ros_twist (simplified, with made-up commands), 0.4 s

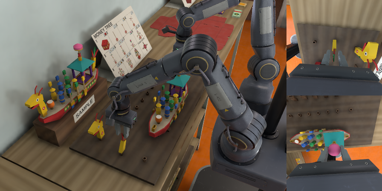R 405 -101 1017, 2 0 -100, 0 -100 0, 39. L 486 301 908, 0 0 -100, 100 -1 0, 25. Base. Camera 81 943 1746, 33 -68 -65, -90 -44 0

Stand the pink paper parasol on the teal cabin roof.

right_twist: {linear: {x: -0.001, y: 0.001, z: -0.001}, angular: {x: 0.00, y: 0.00, z: 0.00}}
right_gripper: {position: 0.037}
left_twist: {linear: {x: 0.000, y: 0.000, z: -0.117}, angular: {x: 0.00, y: 0.01, z: 0.00}}
left_gripper: {position: 0.025}
cmd_vel: {linear: {x: 0.000, y: 0.000}, angular: {z: 0.000}}
